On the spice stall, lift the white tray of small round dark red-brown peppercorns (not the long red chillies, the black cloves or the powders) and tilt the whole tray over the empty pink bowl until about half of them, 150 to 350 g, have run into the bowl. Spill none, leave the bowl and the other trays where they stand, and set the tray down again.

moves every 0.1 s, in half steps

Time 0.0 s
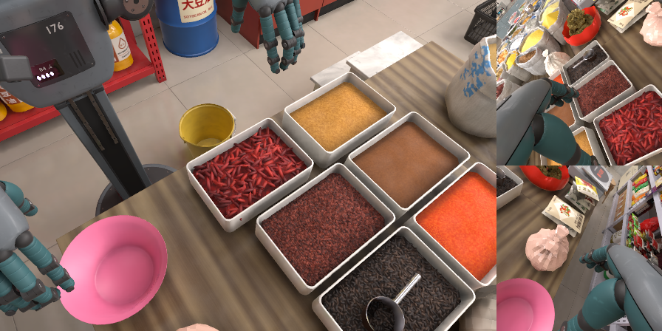C559 R441595278500600500560500420096t515488623i521606624m504606625r487607622l472604602e368579290 L506585359500600500440500580096t515512623i521394624m504394625r487393622l472396602e487558443

R497500501 L497500501r500501500
R496500500 L503512507496502500500t500494501i500506501m500506500r500506500l500504502
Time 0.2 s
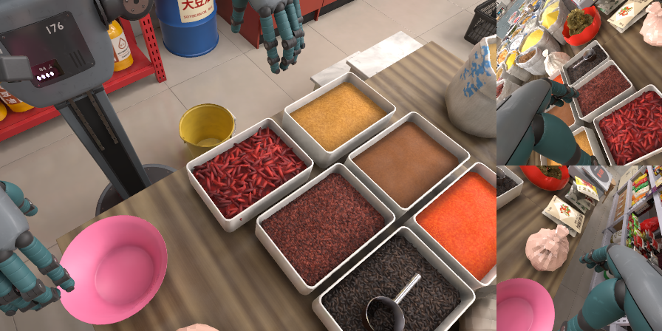C559 R441595278500600500560500420096t515488623i521606624m504606625r487607622l472604602e368579290 L506585359500600500440500580096t515512623i521395624m504394625r487394622l472396602e487558443

R492500497 L512530518491506499500t500489501i500511501m500512500r500512500l500509504
R489498495 L521544523488508500500t500488501i500512501m500512500r500512500
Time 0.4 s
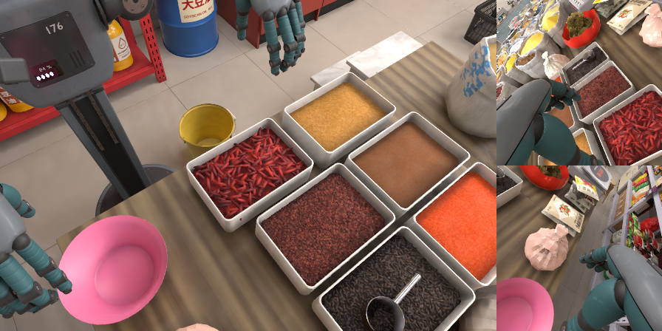C559 R440595278500600500560500420096t515488623i521606624m504606625r487607622l472604602e367580290 L508589361500600495443504582086t515504624i521403626m504402625r487402622l472402605e489564446

R487498494 L524552522486508500500t500487500i500512500m500512500r500512500
R485500493 L524556522486510500500t500488500i500511500m500512500r500512500l501506503
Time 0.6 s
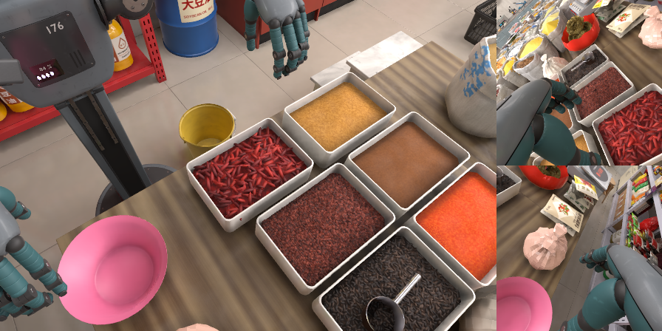C559 R440595277500600500560500420096t515488623i521606624m504606625r487607622l472604602e366580290 L510594363500600491444507583075t515498624i521408626m504407625r488407622l472404606e492576449

R482500491 L526560519486510500500t500488500i500511500m500512500r500512500l501510503
R478500486 L530568510488510500500t500488500i500511500m500512500r500512500l501515502e518652469
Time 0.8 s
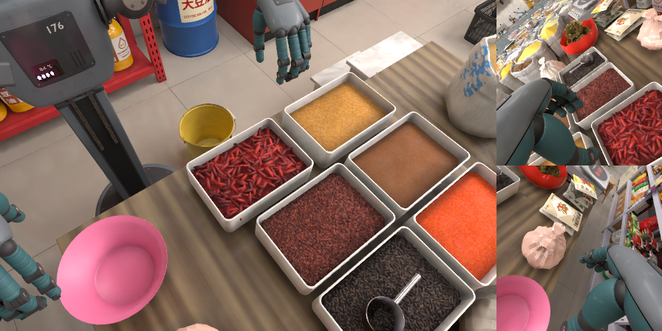C559 R438595276500600500560500420096t515488623i521606624m504606625r487607622l472604602e365580289 L514602365499599484448513585057t515489624i521417626m504417625r488417622l473412609e496593448

R475500484 L533574505492508502500t500489500i500511500m500512500r500512500l500514501e501632465
R470500480 L537580491498506503500t500490500i500512500m500512500r500512500l500512500e493582478
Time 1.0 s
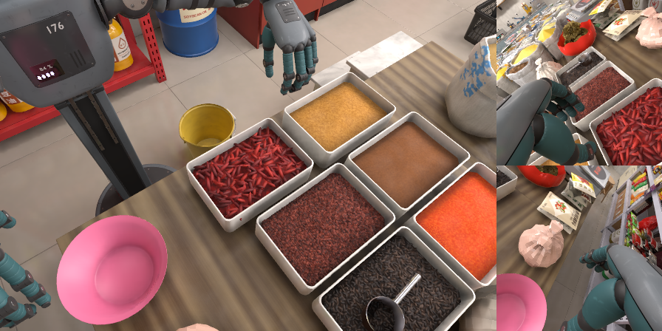C559 R435595273500600500560500420096t515488623i521606624m504606625r487607622l472604602e362581289 L518611365497598481451515586042t515482624i521425626m504425625r488425622l473421609e496609443

R464498479 L541584474503502502500t500491500i500513500m500512500r500512500l500512500e497530486
R465500480 L538574460511500502500t500491500i500512500m500511500r500511500l500511500e511502479
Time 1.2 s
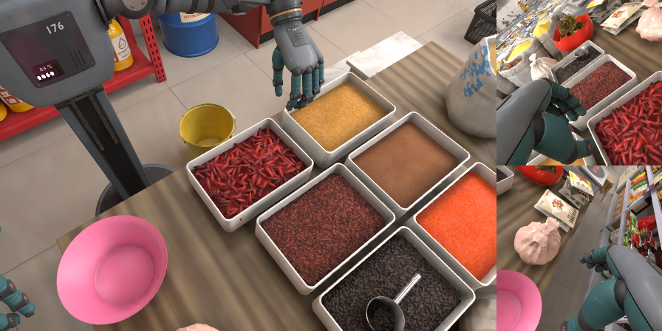C559 R432595272500600500560500420096t515488623i521606624m504606625r487607622l472604602e359581289 L522618362496598482451513586032t515478625i521431626m504431625r488431622l473427609e495613442

R471500481 L532560451513496501500t500490500i500506500m500505500r500505500l500505500e521504454
R474500481 L529550447515494503500t500496500i500504500m500504500r500503500l500505500e524514430
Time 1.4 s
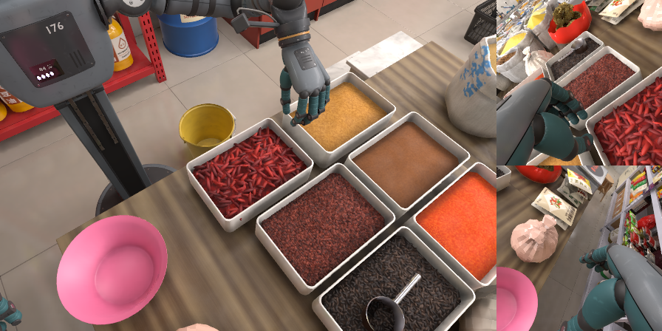C559 R429595269500600500560500420096t515488623i521606624m504606625r487607622l472604602e357582290 L527626356495599489450507586019t515471625i521437626m504436625r488436622l473433609e497614438

R471498481 L529548438518492505500t500496500e525518406
R470500483 L531548427524490504500t500494498i500505498m500503499
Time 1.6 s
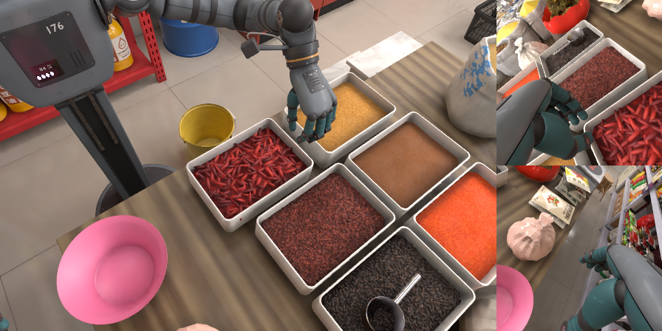C559 R426595267500600500560500420096t515488623i521606624m504606625r487607622l472604602e355582290 L530632349492600497447498585017t515470625i521438626m504438626r488437622l473435609e500616428

R472500484 L528544423524490504500t500499500i500501500m500501500r500501500
R475500486 L524540427524490504500t500499500i500499500
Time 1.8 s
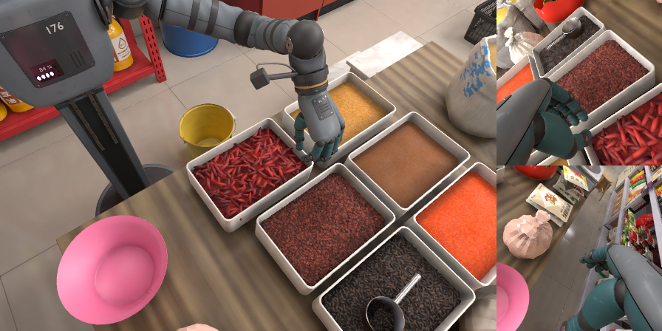C559 R423595265500600500560500420096t515488623i521606624m504606625r487607622l472604602e352583290 L533637340490599506445489583013t515468624i521440625m504439625r488437622l473436609e502617415

R480498490 L518530443521490501500t500501501
R487498494 L513520458514492500500
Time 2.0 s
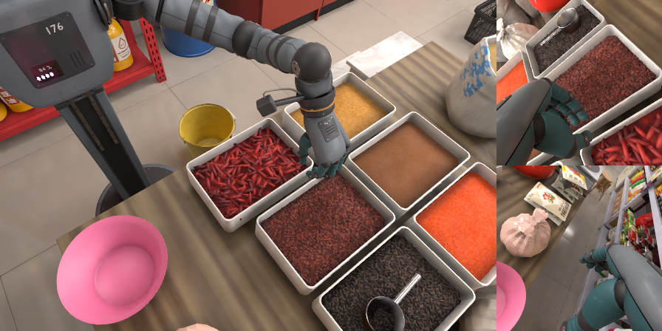C559 R422595263500600500560500420096t515488623i521606624m504606625r487607622l472604602e351583290 L535640334489598514442483580014t515468624i521439625m504438626r488438622l473436609e502616405

R493498500 L507510478507496500500
R496500502 L502504494
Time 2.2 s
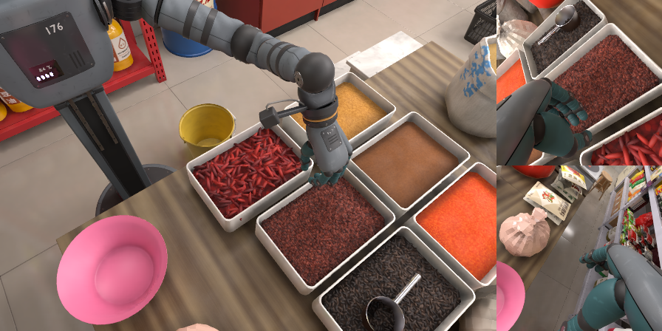C559 R421595263500600500560500420096t515488623i521606624m504606625r487607622l472604602e350583290 L536641332489598516442481579014t515468625i521438625m504438626r488438622l473436609e502615400

hold
hold
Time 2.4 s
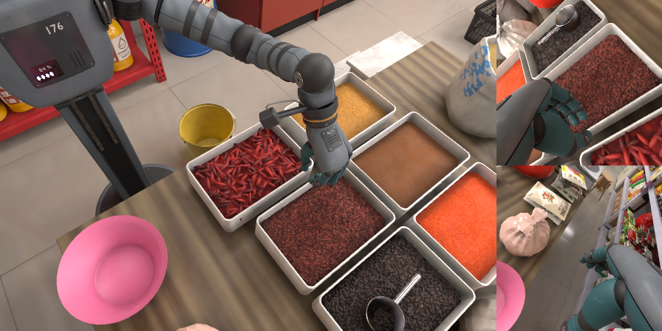C559 R421595263500600500560500420096t515488623i521606624m504606625r487607622l472604602e350583290 L536641332489598516442481579014t515468625i521438625m504438626r488438622l473436609e502615400

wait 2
L498498503
R498498503
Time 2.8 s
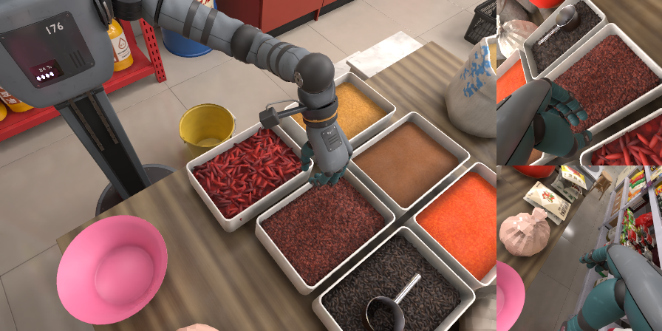C559 R421595263500600500560500420096t515488623i521606624m504606625r487607622l472604602e350583290 L536641332489598515442481579014t515468625i521438625m504438626r488438622l473436609e502615400

L498498503
hold
hold
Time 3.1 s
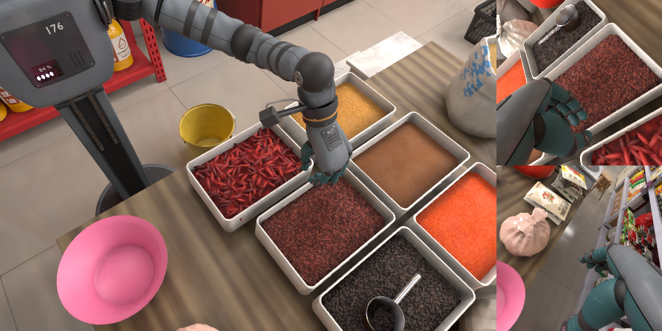C559 R421595263500600500560500420096t515488623i521606624m504606625r487607622l472604602e350583290 L536641333489598515442481579014t515468625i521438625m504438626r488438622l473436609e502615400

L499516502
L500534500
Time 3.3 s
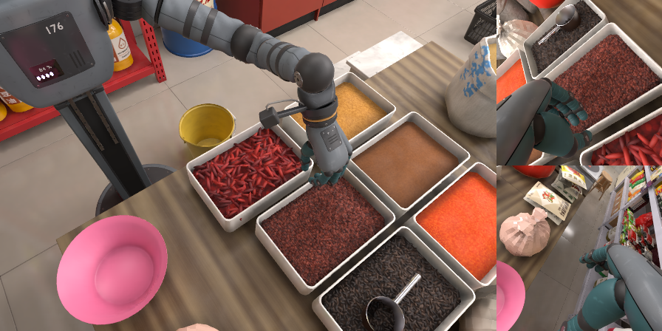C559 R421595263500600500560500420096t515488623i521606624m504606625r487607622l472604602e350583290 L536642333489598515442481579014t515468625i521438625m504438626r488438622l473436609e502616401

L500542500
L499542502
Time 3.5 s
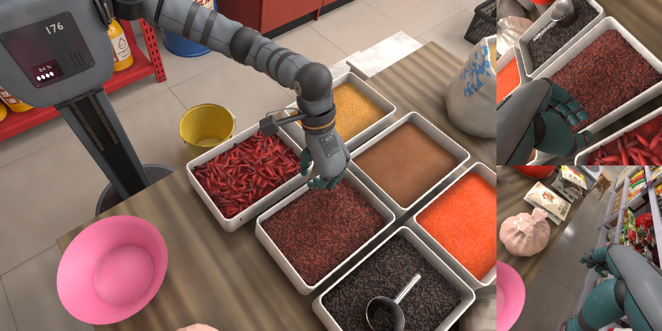C559 R421595263500600500560500420096t515488623i521606624m504606625r487607622l472604602e350583290 L536647332489598515442481579014t515468625i521438625m504438626r488438622l473436609e501618401

L499540502
L499538502
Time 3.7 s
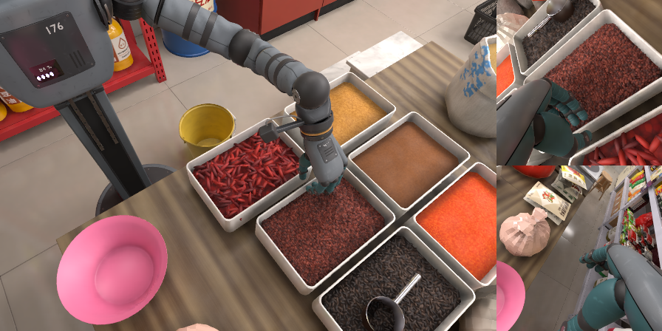C559 R421595263500600500560500420096t515488623i521606624m504606625r487607622l472604602e350583290 L536652332489598515442481579014t515468625i521438625m504438626r488438622l473436609e500620402

L497538501
L499536502t500496500i500503500m500503500r500503500l500503500
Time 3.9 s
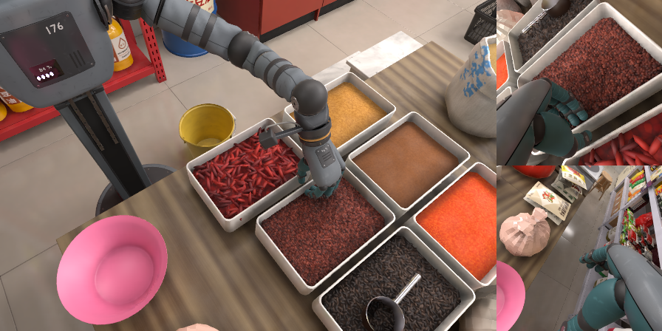C559 R421595263500600500560500420096t515488623i521606624m504606625r487607622l472604602e350583290 L536656332489598515442481579014t515468625i521438625m504438626r488438622l473436609e500621402

L499532502t500494500i500505500m500505500r500505500l500505500
L497536505t500494500m500505500r500505500l500505500
